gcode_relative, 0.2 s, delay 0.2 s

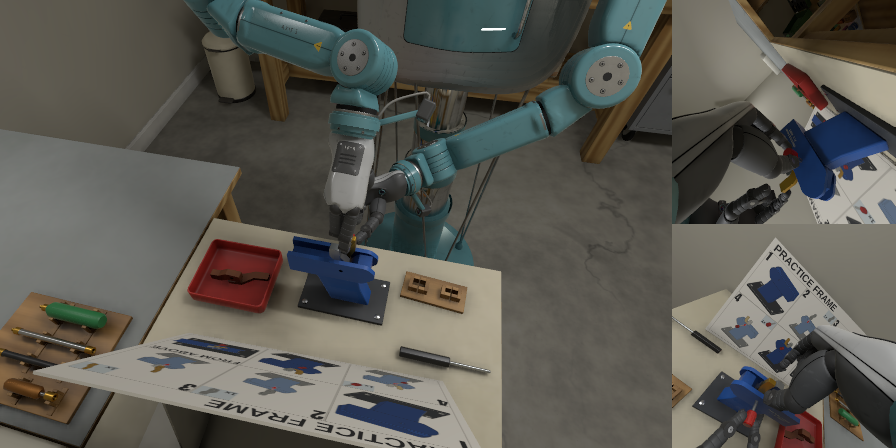R 508 -110 185, 7 0 -100, 100 -6 7, 26, tips 15 18 124, 15 75 126, 7 43 70. L 461 -120 111, 100 -5 0, 5 100 0, 2, tips 15 -35 124, 16 -59 125, 7 -45 63. Base. Camera 841 -32 636, -59 -18 -78, -24 97 -3

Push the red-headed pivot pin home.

T1 G91 G1 X-0.7 Y-0.2 Z3.4 A0.0 B0.0 C0.0 S28.2
T1 M100 (middle) -1.0 0.0 0.7
T2 G91 G1 X-0.9 Y-0.2 Z0.2 A0.0 B0.0 C0.0 S0.0
T2 M100 (thumb) -1.2 6.1 3.6
T2 M100 (index) -0.3 -3.8 2.9
